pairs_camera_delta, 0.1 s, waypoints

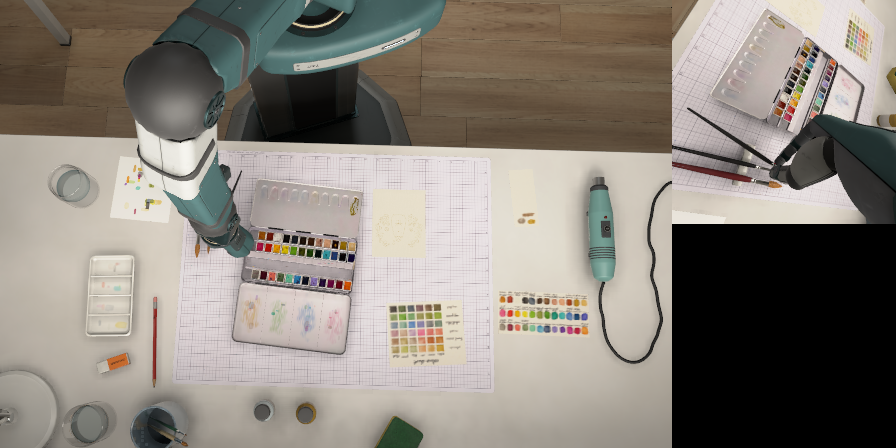R -230 23 1221, -59 -2 81, 69 51 51, 0, tips 15 38 124, 16 54 126, 6 44 73. Camera 2021, 0 -19 -98

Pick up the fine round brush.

position x=-1 y=+5 z=-9 rotation rx=-2.9 ry=+3.0 rz=+12.5 thumb thumb_x=+0 thumb_y=+2 thumb_z=+0 index index_x=+1 index_y=-2 index_z=+0 middle middle_x=+0 middle_y=+0 middle_z=+1
